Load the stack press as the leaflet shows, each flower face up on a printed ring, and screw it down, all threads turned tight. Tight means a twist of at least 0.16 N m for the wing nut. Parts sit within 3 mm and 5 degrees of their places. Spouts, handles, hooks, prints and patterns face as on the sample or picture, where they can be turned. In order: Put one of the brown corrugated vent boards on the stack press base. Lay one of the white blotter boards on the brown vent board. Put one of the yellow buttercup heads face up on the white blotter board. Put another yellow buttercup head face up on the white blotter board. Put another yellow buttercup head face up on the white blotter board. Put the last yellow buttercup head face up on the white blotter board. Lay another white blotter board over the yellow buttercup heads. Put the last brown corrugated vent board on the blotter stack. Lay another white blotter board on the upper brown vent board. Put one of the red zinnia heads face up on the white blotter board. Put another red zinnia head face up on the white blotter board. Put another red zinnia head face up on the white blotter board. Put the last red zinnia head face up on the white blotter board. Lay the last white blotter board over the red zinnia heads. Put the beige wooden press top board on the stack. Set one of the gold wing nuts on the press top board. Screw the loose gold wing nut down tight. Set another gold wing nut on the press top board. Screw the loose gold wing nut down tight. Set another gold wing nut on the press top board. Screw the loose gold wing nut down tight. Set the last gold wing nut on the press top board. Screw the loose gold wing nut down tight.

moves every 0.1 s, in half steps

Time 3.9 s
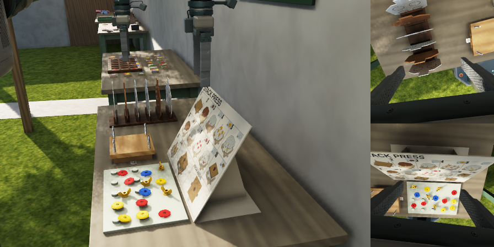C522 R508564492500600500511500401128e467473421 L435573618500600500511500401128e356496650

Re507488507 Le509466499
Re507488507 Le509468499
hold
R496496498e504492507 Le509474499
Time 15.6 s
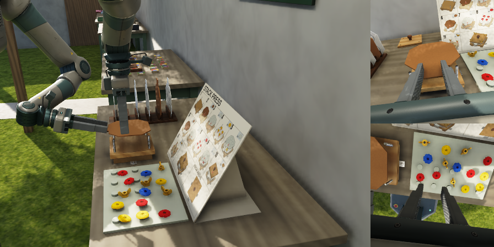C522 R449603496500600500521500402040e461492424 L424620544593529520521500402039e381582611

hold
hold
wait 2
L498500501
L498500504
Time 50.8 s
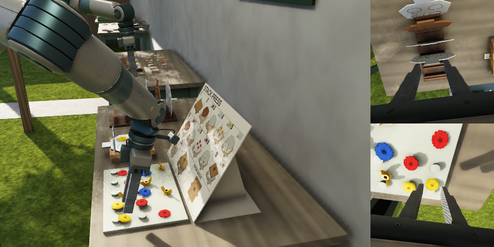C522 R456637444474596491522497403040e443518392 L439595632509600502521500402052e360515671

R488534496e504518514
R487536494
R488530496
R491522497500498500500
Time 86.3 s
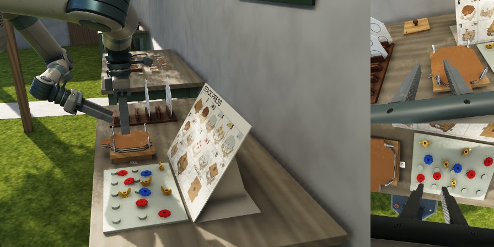C522 R450604496500600500521500402040e458506417 L427617565583553517520500402052e357576637

L541466608492498539500e527388602
L541466608492500542500e524378597
L539466606492500542500e519372593
L538462607492500542500
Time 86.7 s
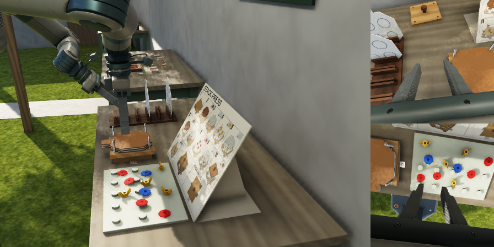C522 R450604496500600500521500402040e458506417 L435612584568572514520500402052e361555654

L536462608492498542500
L534460609490498543500
L533460608490498543500
L533458608490500543500
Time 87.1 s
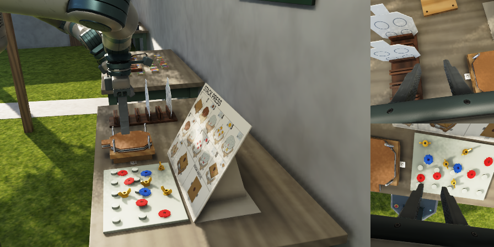C522 R450604496500600500521500402040e458506417 L441606601550586511520501402052e361535665

L533460608490500543500
L533460608490500543500
L531462604491498540500e531446506
L529464598491498537500
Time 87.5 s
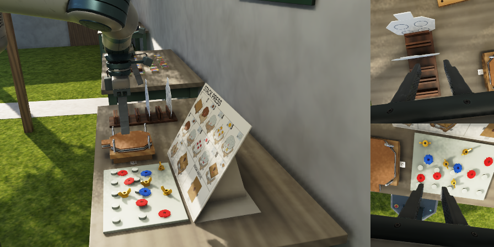C522 R450604496500600500521500402040e458506417 L448599623524597505520500402052e363522669

L522472577494500531500
L514478553496500522500
L506488527499500513500
hold
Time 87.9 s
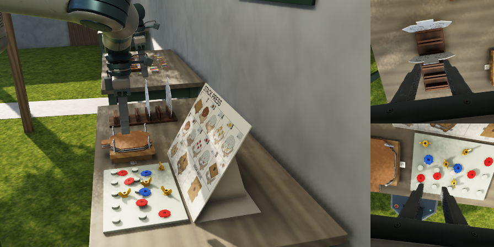C522 R450604496500600500521500402040e458506417 L451595634510599502521500402052e368518668

hold
L499498498500500500500
L499498498
hold
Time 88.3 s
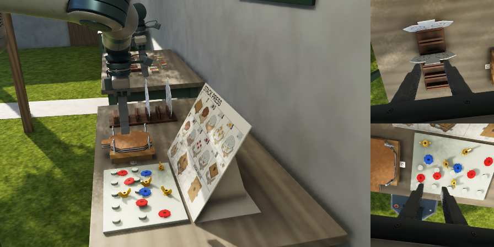C522 R450604496500600500521500402040e458506417 L451595635508600502521500402052e368519668

hold
L499500498501500504500
L499504498499500510500
L502512499496500519500
L504518499493500529500
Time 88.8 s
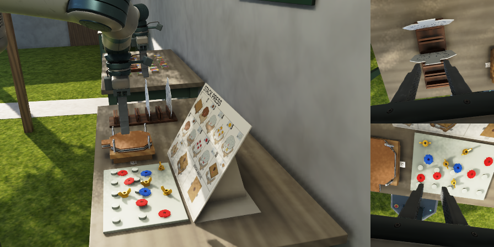C522 R449604496500600500521500402040e458506417 L452596635503600501521500402052e371519667

L506522498493500536500
L506522498492500539500
L503524498494500538500
L503524498494500531500
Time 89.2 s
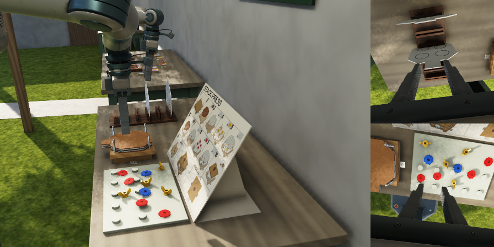C522 R450604496500600500521500402040e458506417 L453600635481598496521500402052e384522660

L501528497497500521500
L499530498498500511500
L496526498
L497518499
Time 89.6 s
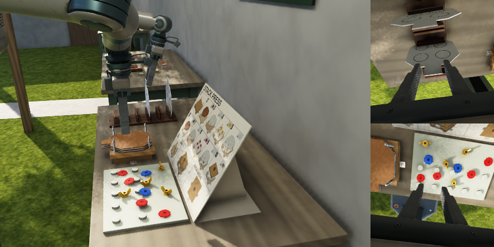C522 R450604496500600500521500402040e458506417 L453606635471596493521500402052e390525655

L499510498
hold
hold
hold
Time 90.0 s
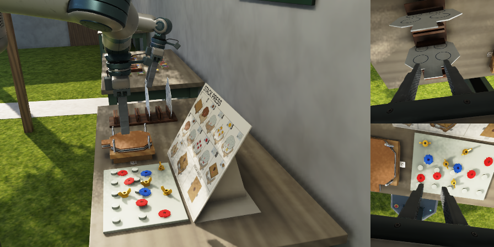C522 R450604496500600500521500402040e458506417 L453607635471596493521500402052e390526655

L497496499501500502493
hold
L497496499500500500493
L498498497
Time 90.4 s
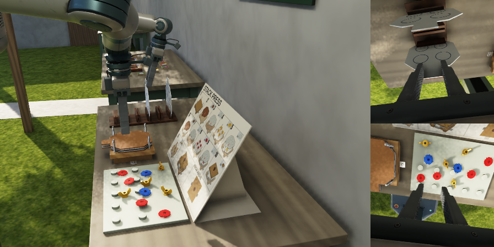C522 R450604496500600500521500402040e458506417 L453607635471595494521500402039e390526655

L498498497500500500493
hold
hold
hold
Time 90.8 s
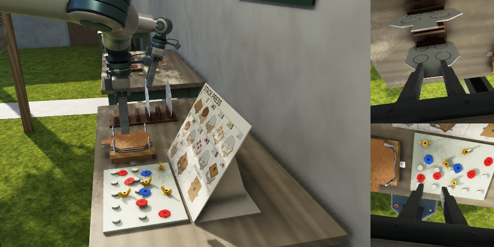C522 R450604496500600500521500402040e458506417 L453607635471595494521500402039e391526655

L499494498
L498488497
L499472488
L501456473501500497500
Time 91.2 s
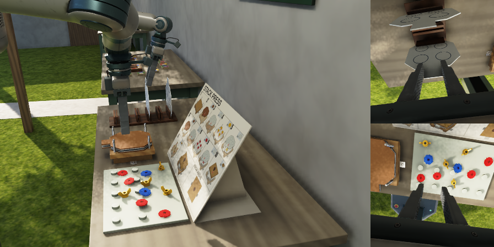C522 R450604496500600500521500402040e458506417 L454606635471595494521500402039e390525655

L504446452501500494500e508478502
L504450430504500488500e502482503
L499464416506500479500e491488508
L493484411506500469500
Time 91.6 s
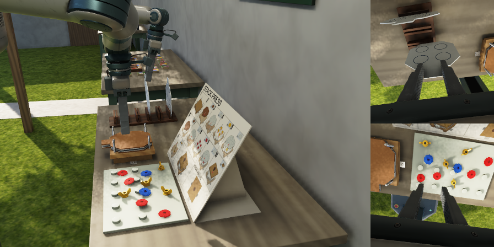C522 R450604496500600500521500402040e458505417 L454597623479598497521501402039e390522656

L486498411506500462500
L480508412507500460500
L477514412507500457500
L476516413507500457500
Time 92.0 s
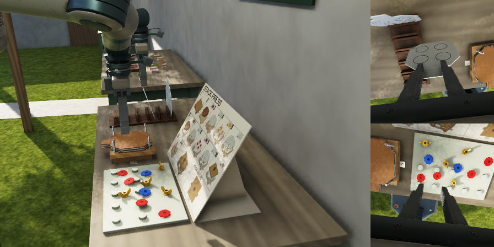C522 R449604496500600500521500402040e458505417 L451599608504600502521501402039e383524660

L474518414507502457500
L472518415507502460500
L472518418508500458500
L472518418508500458500
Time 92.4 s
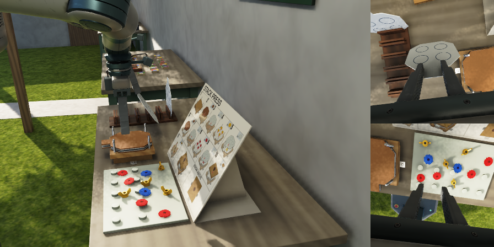C522 R450604496500600500521500402040e458505417 L447603594529595507521501402039e379531659

R498504497 L470518419507500457500e500564471
R497516495501498497500 L469518417507502457500e503572462
R496540491502498492500 L468518420509500456500e503582455
R494564487504496485500 L469518417509500456500
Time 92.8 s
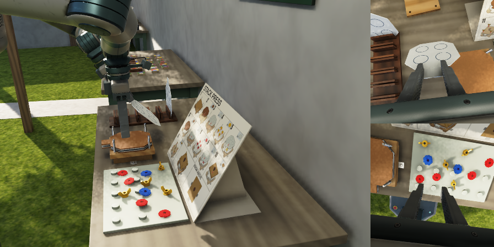C522 R449608496503600501521500402040e458507417 L442606580552584511521500402039e379544653

R492586481507496481500 L468520420509500456500
R491598479508496480500 L466520420509500456500
R490602478508496480500e476578482 L464522421509500456500
R489600481507494478500e474578486 L462524422509500456500
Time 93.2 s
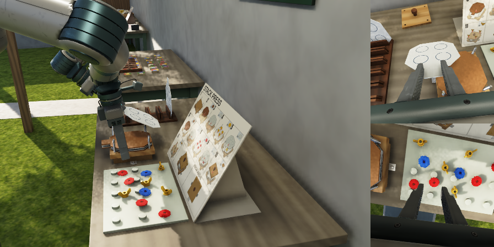C522 R448625492514599505524502403040e455520414 L436611566572567515521500402039e378562641

R492586484507496481500e476568489 L461528423511500455500
R492564488504496485500e479554490 L461530423511500455500e458594415
R497540492503498491500e486532493 L459532424509500456500e432596416
L459532428508502458500e410590418
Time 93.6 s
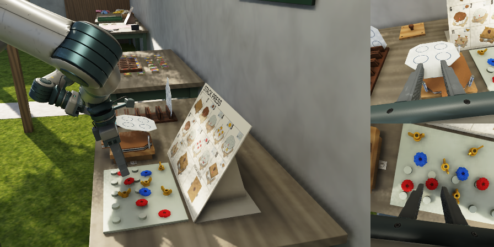C522 R448636490522597508526502404040e451530412 L429617553587545519521500402039e371579626

L462530439509502463500e406576431
L471522452507502471500e418556446
L480512470504502481500e442534467
hold
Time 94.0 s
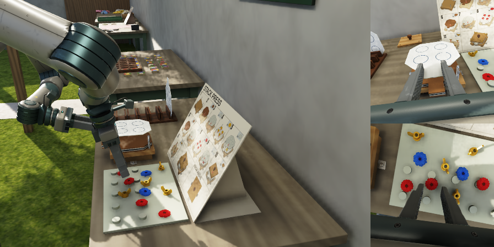C522 R448636490522597508526502404040e451530412 L424620545593530520520500402039e356590615

L495502496
hold
hold
R496498501 L498498501
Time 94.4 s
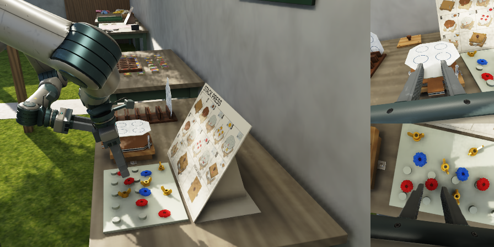C522 R448636490522597508526502404040e451530412 L424621544594529519520500402039e354591615

hold
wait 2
R497498502
hold
hold
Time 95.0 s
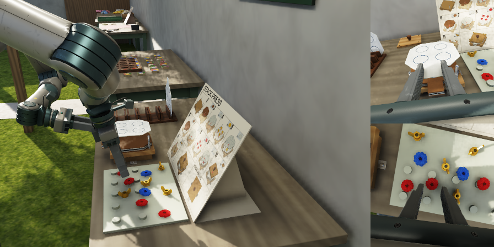C522 R447636490522597508526502404040e451531412 L424621544594529519520500402039e354591615

hold
L498506501
R497500499 L498514501500498500500
R500506500 L498532501
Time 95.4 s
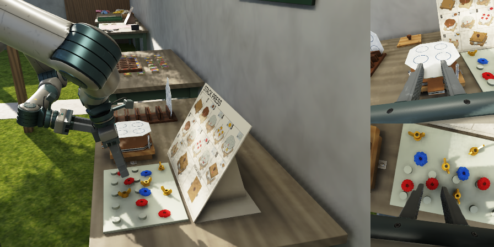C522 R447636490522597508526502404040e451531412 L424622545594529519520500402039e354591615

R503516501500502500500 L498544501
R505526504500504500500 L498548501
R506534506 L498542501e499502496
R506534506502504499500 L497530499
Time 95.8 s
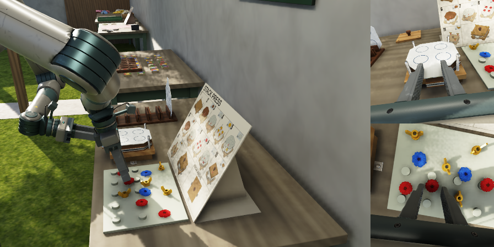C522 R448641491522597508525502403040e450533413 L424630545594529520521500402039e353592613

R506530506 L497518499
R505522504
R503514501
hold
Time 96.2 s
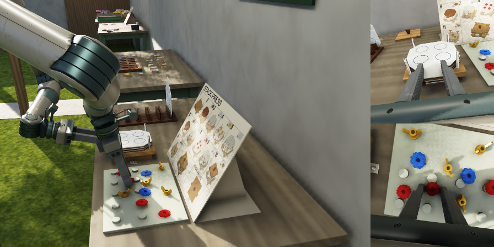C522 R449645491523597508524503403040e449536414 L424632545594529520521500402039e353592613

hold
hold
R498498501499500498497 L498498501500500500513
R498498501499500498496
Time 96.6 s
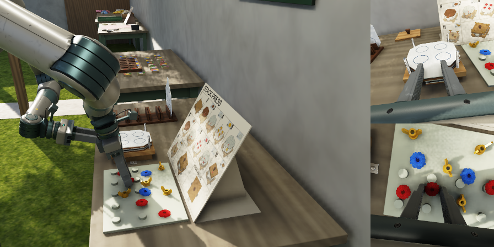C522 R449646491523597508524503403036e449537414 L424632545594529520521500402039e353592613

hold
R498498501500500500497
hold
R497498499500500500497
hold
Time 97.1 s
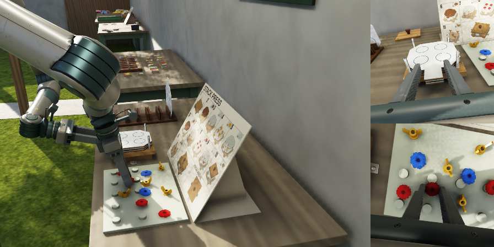C522 R449646491523597508524502403032e449537415 L424632545594529520521500402052e353592613

hold
R498498501500500500496 L493494500
R500498500500500500509 L483482497
L478466503499500503500
L476448514497500507500e496488529
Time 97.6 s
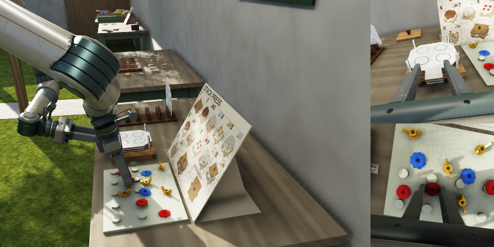C522 R450646491523597508524502403033e449537415 L423629545593530520521500402052e352592613

L489440538497500514500e504472553
L510442565496500522500e517456575
R496494501 L535450585494500528500e527440590
R496484501e506488501 L550460597494500531500e532428599
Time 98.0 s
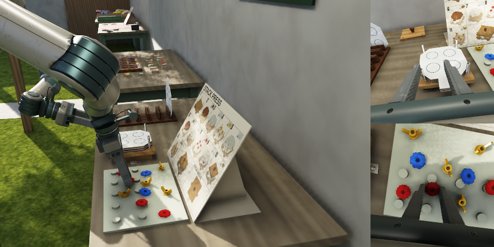C522 R449645491523597508524502403033e449537415 L423620554589541519521500402052e353585625

R494466506e511478502 L558466601492500532500e538416600
R492446517e517468511 L559468603493500533500e537408598
R493436536499500503500 L560468601492500534500e537400595
R494432564499500506500 L560470601492500534500e536392589
